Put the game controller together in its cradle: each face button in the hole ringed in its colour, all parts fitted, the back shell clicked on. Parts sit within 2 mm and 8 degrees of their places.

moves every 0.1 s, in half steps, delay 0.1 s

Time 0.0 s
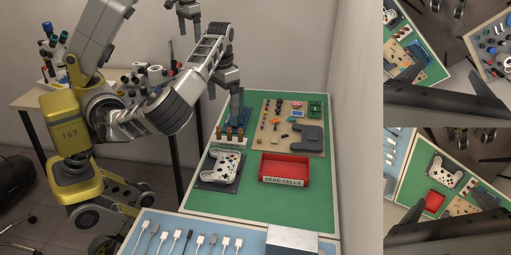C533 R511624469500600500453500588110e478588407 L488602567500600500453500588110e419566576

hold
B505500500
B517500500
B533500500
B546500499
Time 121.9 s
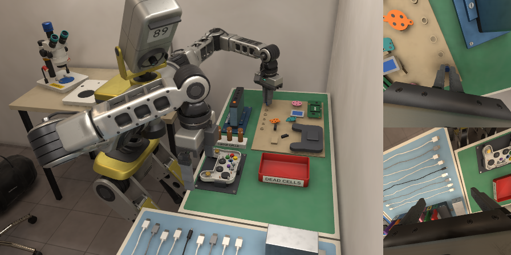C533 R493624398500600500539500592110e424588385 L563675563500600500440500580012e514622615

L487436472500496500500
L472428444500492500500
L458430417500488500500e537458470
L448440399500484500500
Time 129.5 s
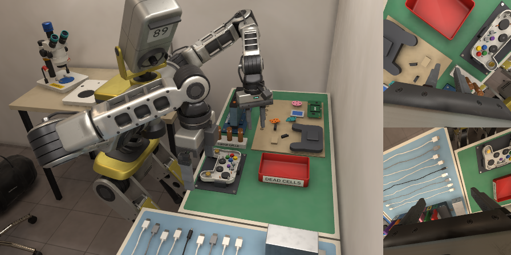C533 R493624398500600500539500592110e424588385 L542660494506599484401504485034e540594571

L600496586488438489500e468528587
L602502588488438487500e469530575
L602512588489440485500e471530561
L598524587491440484500
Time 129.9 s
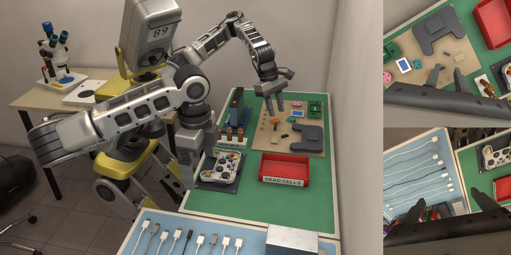C533 R493624398500600500539500592110e424588385 L564659513523595481419507442034e533599591

L586534576494448487500
L566546559497460490500
L543548537500474492500
L520544519501488496500e504526505
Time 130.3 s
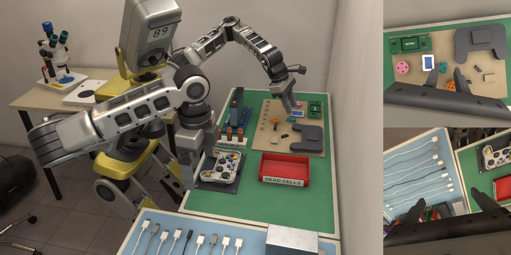C533 R493624398500600500539500592110e424588385 L580667528536592487444510418034e530606599

L506532506499496498500
L502520501
L500510500
hold
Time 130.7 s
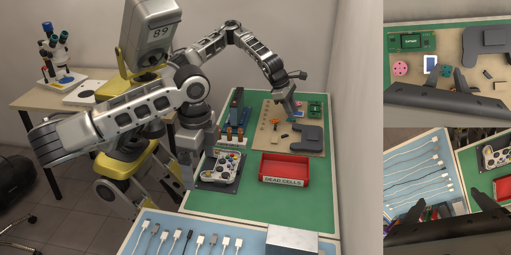C533 R493624398500600500539500592110e424588385 L582673529538592488447511416034e530610600

hold
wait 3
L499506498
L499510498500498500500
L499516498
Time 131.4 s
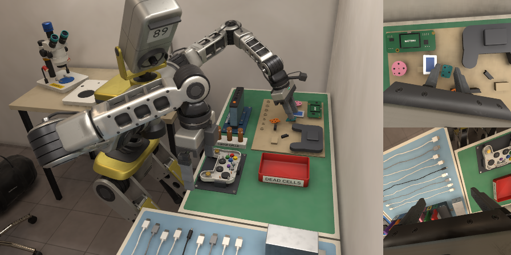C533 R493624398500600500539500592110e424588385 L582674529538592488447511416034e530611600

L499516498
L500514500
L500510500
L500506500
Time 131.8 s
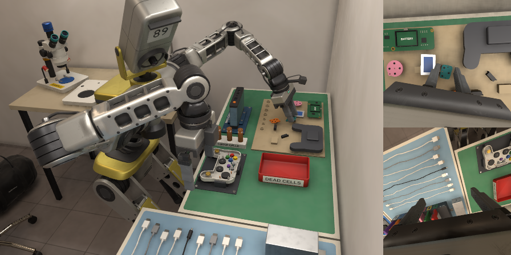C533 R493624398500600500539500592110e424588385 L582677529538592488448511415034e531611599

L500504500
hold
hold
L500500500500500500492
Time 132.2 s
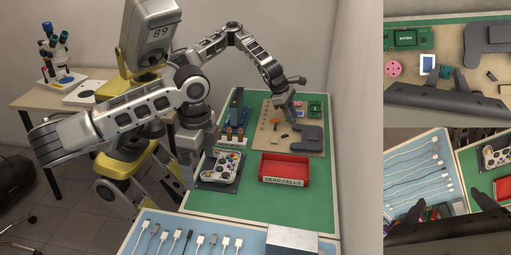C533 R493624398500600500539500592110e424588385 L582678529538592488448511415034e531612599

hold
hold
hold
L500500500500500500496
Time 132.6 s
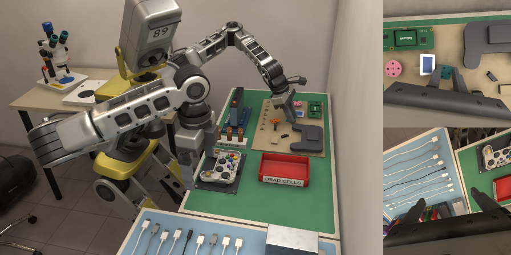C533 R493624398500600500539500592110e424588385 L582678529538592488448511415026e531612599

hold
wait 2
L500486500
L499472498
L496456493502508501500
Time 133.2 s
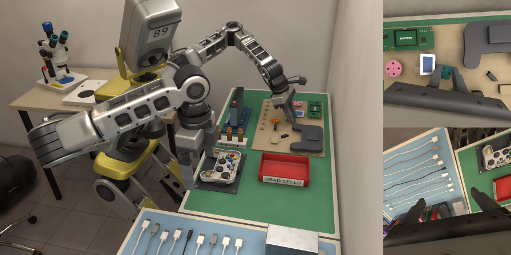C533 R493624398500600500539500592110e424588385 L582677529538592488448511415026e531611599

L489450485504518505500
L474460462507538510500
L457480442511558515500
L450494434514570517500e526476456
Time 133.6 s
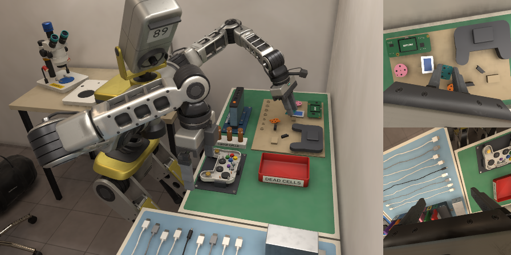C533 R492624398500600500539500592110e424588385 L579668525533593486436511424026e531608598

L451500436514572519500
L451502437516572518500
L450506438517572516500
L452510439518572511500
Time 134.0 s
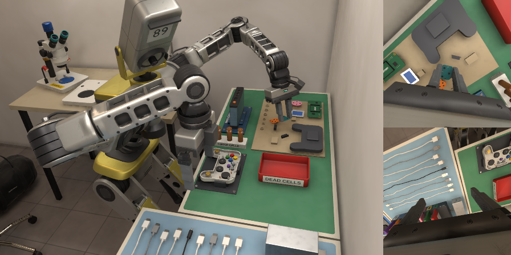C533 R493624398500600500539500592110e424588385 L568667511512598485406506467026e538604587

L455516443519570509500
L462522451518560505500e523492424
L472528463515548502500
L485532479508528500500
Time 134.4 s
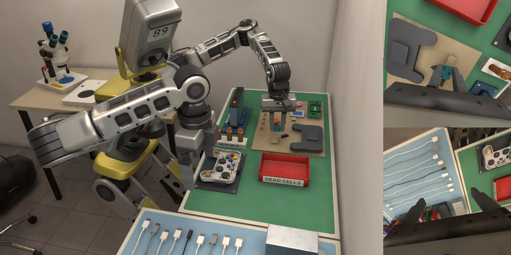C533 R493624398500600500539500592110e424588385 L559671499500600496401501517026e544603571

L496536493
L500528500
L500516500
L500508500
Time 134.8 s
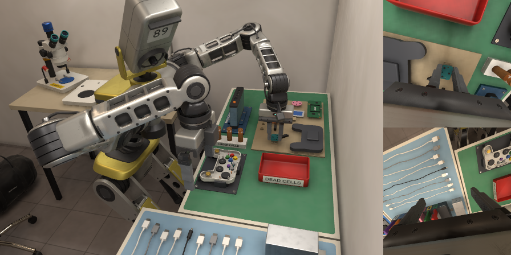C533 R493624398500600500539500592110e424588385 L557677496500600500404500529026e546605565

L500506500
L500504500
hold
L500502500
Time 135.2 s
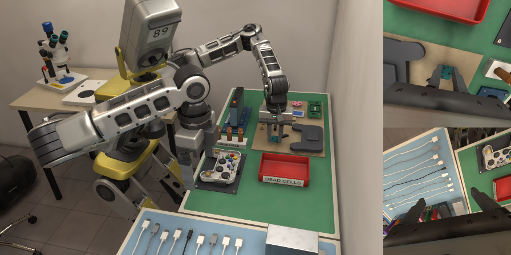C533 R493624398500600500539500592110e424588385 L557679496500600500404500529026e546605565

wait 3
L500502500500500500509
hold
L500502500500500500510
L500502500500500500506
hold
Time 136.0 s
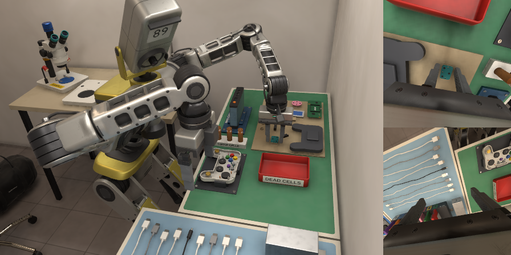C533 R493624398500600500539500592110e424588385 L557679496500600500404500529036e546606565

hold
L500498500
L500486500
L500474500500498500500
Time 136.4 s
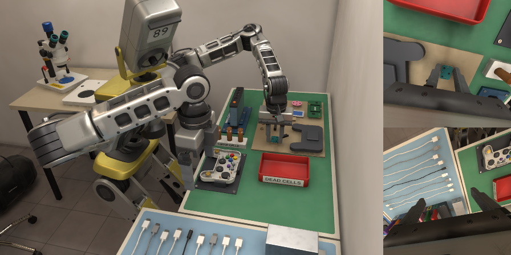C533 R493624398500600500539500592110e424588385 L557679496500600500404500529032e546606565

L501468502500486500500
L501472504500470500516
L499480504500448500500
L499492504500430500500e495484497
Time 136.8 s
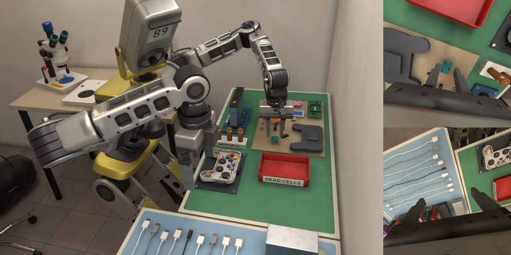C533 R493624398500600500539500592110e424588385 L557672497500600500401500514047e545603566

L499498504500422500500e495484497
L499498502500420500500
L497498505500420500500
L499498504500422500500
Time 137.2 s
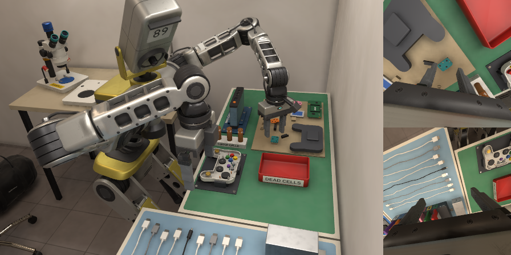C533 R493624398500600500539500592110e424588385 L557672498500600500409500458048e544600567

L500500506500422500500
L499500504500422500500e494484500
L499500504500432500500
L499502502500446500500
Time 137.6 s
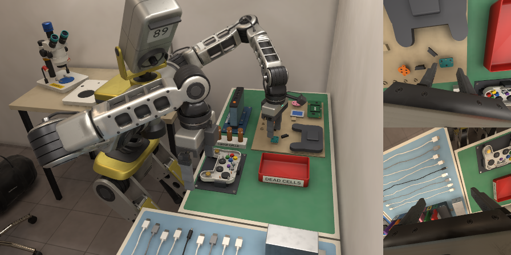C533 R493624398500600500539500592110e424588385 L556672499500600500446500416048e543598567

L499504502500460500500
L499504502500472500500
L500506500
L500510500500496500500
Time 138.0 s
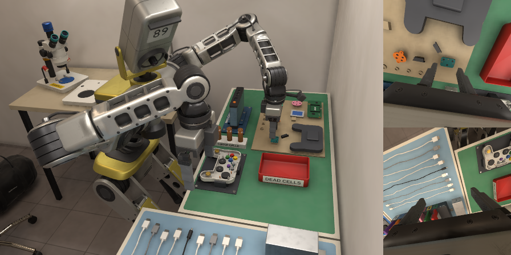C533 R493624398500600500539500592110e424588385 L556672499500600500470500405048e543597567

hold
hold
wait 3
L500506500
L500514500
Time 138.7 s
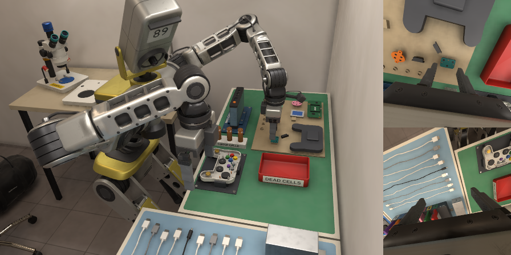C533 R493624398500600500539500592110e424588385 L556673499500600500470500404048e543597567

L500518500
L500518500
L500518500
L500514500
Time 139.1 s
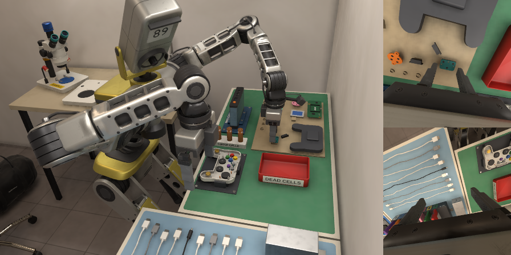C533 R493624398500600500539500592110e424588385 L556677499500600500470500404048e543599566

L500508500
hold
hold
L500500500500500500490
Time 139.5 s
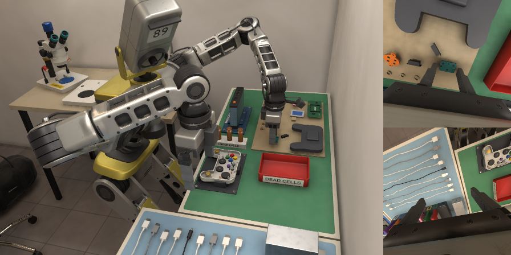C533 R493624398500600500539500592110e424588385 L556679499500600500470500404048e544599566

hold
L500500500500500500496
hold
hold
